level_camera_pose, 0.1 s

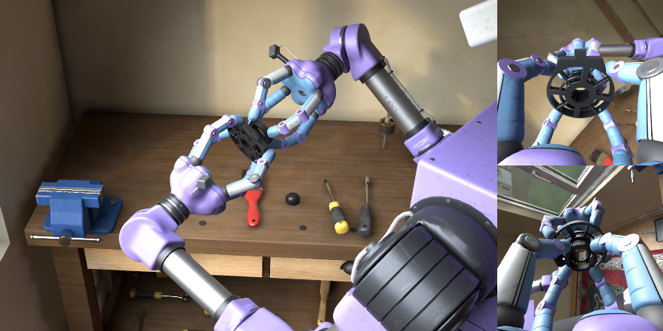R 34 738 1159, -69 37 -62, 51 86 -4, 51, tips 0 -34 178, 36 0 178, 0 37 178, -35 1 178. L -4 758 1127, 70 -34 63, 65 -7 -76, 104, tips 0 64 178, 63 1 178, 0 -60 178, -61 1 178. Camera 1066, 0 58 81, 100 0 0
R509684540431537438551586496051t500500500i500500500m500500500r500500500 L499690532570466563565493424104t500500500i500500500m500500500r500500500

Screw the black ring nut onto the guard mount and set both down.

R508684539433544440555583499037t500522489i468500483m500467483r532501483 L499689532570466563565493424089t501477494i465510488m498525494r528500493
